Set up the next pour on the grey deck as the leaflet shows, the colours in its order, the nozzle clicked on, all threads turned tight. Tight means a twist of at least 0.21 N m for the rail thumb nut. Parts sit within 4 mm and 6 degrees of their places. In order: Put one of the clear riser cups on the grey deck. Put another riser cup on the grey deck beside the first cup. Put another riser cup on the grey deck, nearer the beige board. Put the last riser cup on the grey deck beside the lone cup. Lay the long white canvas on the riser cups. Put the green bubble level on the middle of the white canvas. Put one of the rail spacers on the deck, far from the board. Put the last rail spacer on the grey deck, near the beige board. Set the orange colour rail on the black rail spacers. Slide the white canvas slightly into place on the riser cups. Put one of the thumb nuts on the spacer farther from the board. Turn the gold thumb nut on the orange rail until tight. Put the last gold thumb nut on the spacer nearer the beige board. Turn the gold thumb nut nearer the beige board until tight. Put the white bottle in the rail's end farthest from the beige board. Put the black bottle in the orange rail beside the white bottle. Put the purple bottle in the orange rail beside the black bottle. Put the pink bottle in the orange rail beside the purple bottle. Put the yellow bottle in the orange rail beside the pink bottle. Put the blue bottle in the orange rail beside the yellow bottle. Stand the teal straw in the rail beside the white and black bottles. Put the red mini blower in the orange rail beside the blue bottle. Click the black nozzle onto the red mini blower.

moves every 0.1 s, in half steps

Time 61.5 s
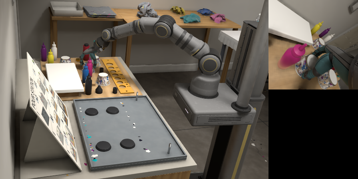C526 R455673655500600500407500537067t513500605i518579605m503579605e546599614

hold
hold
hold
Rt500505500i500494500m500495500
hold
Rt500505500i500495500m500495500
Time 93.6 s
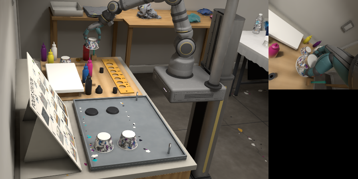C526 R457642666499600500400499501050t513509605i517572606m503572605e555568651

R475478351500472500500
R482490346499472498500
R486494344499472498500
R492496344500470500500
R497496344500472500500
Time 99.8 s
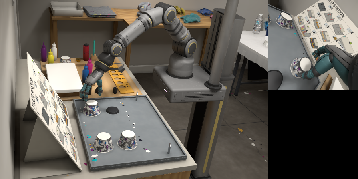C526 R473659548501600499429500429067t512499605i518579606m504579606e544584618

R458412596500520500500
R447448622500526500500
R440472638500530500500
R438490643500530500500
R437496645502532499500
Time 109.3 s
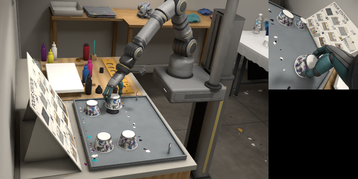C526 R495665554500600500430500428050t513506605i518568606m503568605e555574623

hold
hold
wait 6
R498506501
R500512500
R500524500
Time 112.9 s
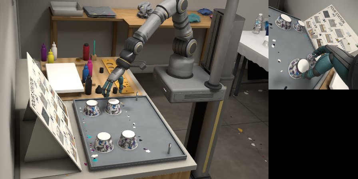C526 R495656554500600499430500429066t512500605i518579606m503579606e557572627

R475374529488524485500
R466404539486534480500
R459440548482540477500
R456470552482542475500
R455488554479542474500
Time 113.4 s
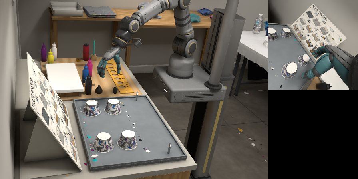C526 R489638561511599489417503445066t512500605i518579606m503579606e560569633

R455498554479542474500
R456500556479544474500
R458502557480544476500
R459502559480544476500
R459502559480544476500
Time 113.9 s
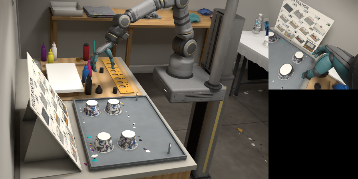C526 R481638571522593470406513470066t512500605i518579606m503579606e558569636

R459502559482544475500
R460504561482544475500
R460504563482544475500
R462504562482544475500
R464504561482544475500
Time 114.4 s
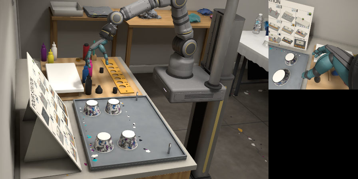C526 R474638582525584452404527496066t512500605i518579606m503579606e556569638

R464502561482544475500e490502502
R467502563482544475500
R467502564482544475500
R467502564482544477500
R467502564482544477500
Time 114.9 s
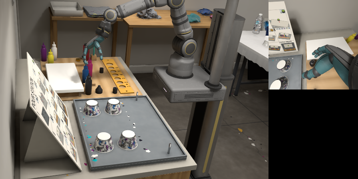C526 R467639593522573435412543519066t512500605i518579606m503579606e554570639

R469504564482546477500
R471504563482546477500
R473504562482546477500
R473502562484544476500
R473502562484546476500
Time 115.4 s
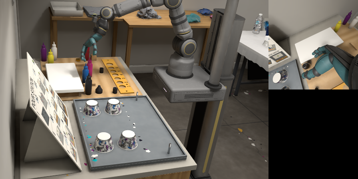C526 R461639605510562422429559538066t512500605i518579606m503579606e551571641

R475504562483546474500
R477504561484546476500
R477502561482546477500
R479502560482546477500
R479502560484546476500
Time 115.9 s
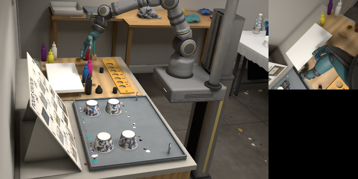C526 R456639616494552415453574548066t512500605i518579606m503579606e548572642

R479502560484546476500
R480502557484546476500
R480502557484546476500
R480502557485546478500
R482502557485546478500
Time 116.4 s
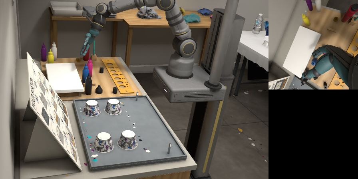C526 R452639627475545414482585550066t512500605i518579606m503579606e545574643

R483502556485546478500
R483502556485546478500
R485504553487546477500
R484518552487546477500
R486542551487546477500
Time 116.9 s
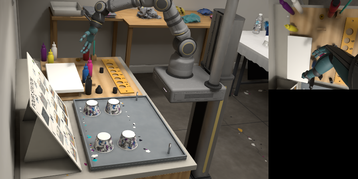C526 R448640638456542421510590543066t512500605i518579606m503579606e542575645

R487576544488538481500
R491608532490528487500
R495622519494516491500
R499614509
R501586504
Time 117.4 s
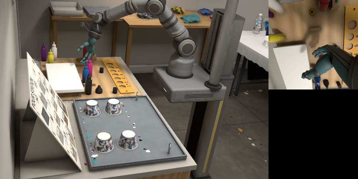C526 R446659644446542427525591534066t512500605i518579606m503579606e534581646

R501550502500502500500
hold
hold
hold
hold
R500502500t500501500i500498500m500498500
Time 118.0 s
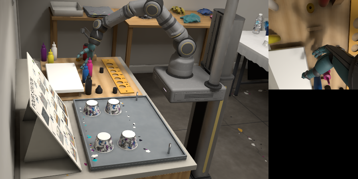C526 R446665644445542428526591534066t512500605i518579606m503579606e532583646

R499506498t500507500i500493500m500492500
R499510498t500510500i500489500m500488500
R497512499t500510500i500489500m500488500
R497512499t500510500i500489500m500489500
R497512499t500509500i500495500m500494500
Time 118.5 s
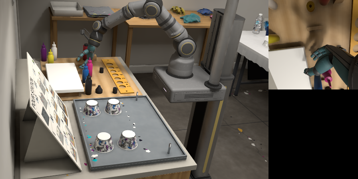C526 R445667644445542428526591534038t513513605i518564606m503563606e531584646

R499512498t500503500i500495500m500496500
R499512498t500503500
R499512498t500502499i500496499m500498499
R497512499t501508499i499494499m500497499
R497512499t500501500i499500500m500500499
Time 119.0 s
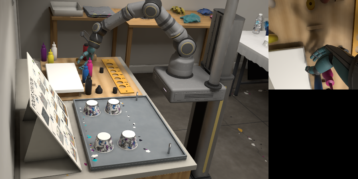C526 R445669643445542428526591534026t513520604i518558605m503559605e530585646

R497512499i500502500m500501500
R499512498
R499512496
R494510491
R489510487
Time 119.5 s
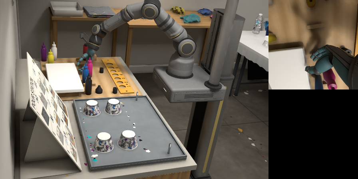C526 R445672643445542428526591534030t513518605i518560605m503561605e529586646

R482506477
R476504471
R473500465
R471498464
R472500462
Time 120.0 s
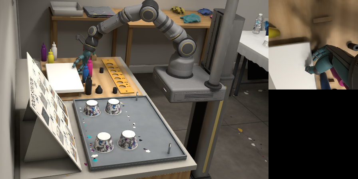C526 R440672637445542428526591534030t513518605i518560605m503561605e527589644

R473500463
R479500474
hold
hold
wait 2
Rt500506500i500496501m500496501
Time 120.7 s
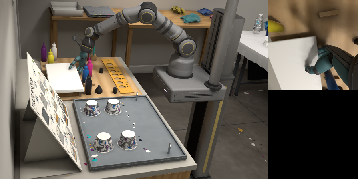C526 R437672633445542428526591534030t513518605i518560605m503561605e526591642

hold
Rt500506500i500495500m500495500
R500498500t500505500i500500499m500494500
Rt500500499m500494500
Rm500494500
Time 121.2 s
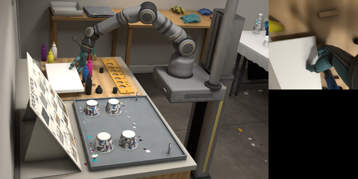C526 R437672633445542428526591534020t513523605i518558605m503554606e526591642

Rt500508498i500495499m500498498
Rt502520494i499487497m500495497
Rt503530488i499482494m500491495
Rt504530487i499483494m501489495
R501496502498500501500m501489495
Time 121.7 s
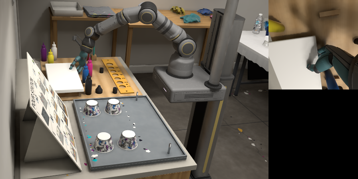C526 R437672632445542428525591533015t513526604i517554604m503553605e526591642

R501488502495500504500
R501482502488500509500
R501478502479500517500t503528487
R501476504470500523500
R501476504462500528500e507488545
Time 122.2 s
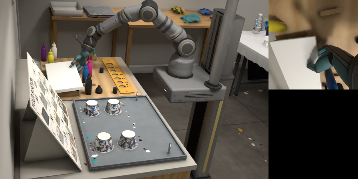C526 R437669632442531424519595525013t513528604i516553604m504553605e527589645

R501474504460500531500
R501476502460500531500
R501464502467500526500
R501446502
R502420495
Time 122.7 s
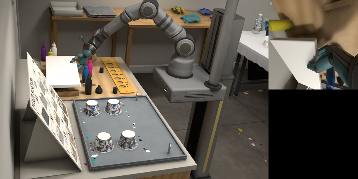C526 R437663633439502421501600502012t512527604i516552604m504552605e528588653

R504396483
R510388460
R517394435498500501500
R526414408
R531434389
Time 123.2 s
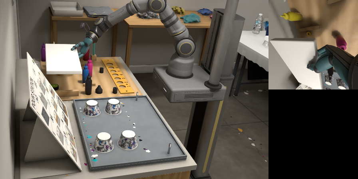C526 R439643624439500421500600500012t512527604i516552604m504552604e538578649

R533452382
R532462384
R525472406498500501500
R515482440
hold
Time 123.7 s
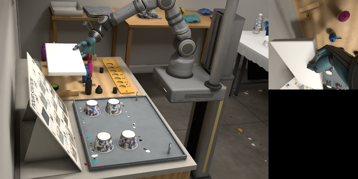C526 R445636604439500421500600500012t512527604i516552604m504552604e545573644

hold
hold
hold
hold
B495505500
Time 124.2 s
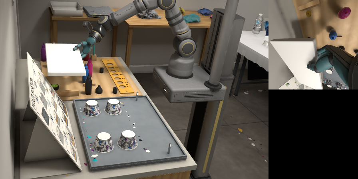C526 R445636603439500421500600500012t512527604i516552604m504552604e545573644

B487514500
B476525500
R507496497 B467534500
B460542500
B456547500
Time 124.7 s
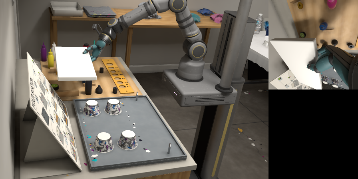C526 R460636594439500421500600500012t512527604i516552604m504552604e561573635

B455549500
B455547499
B458544499
B463538500
B471531500
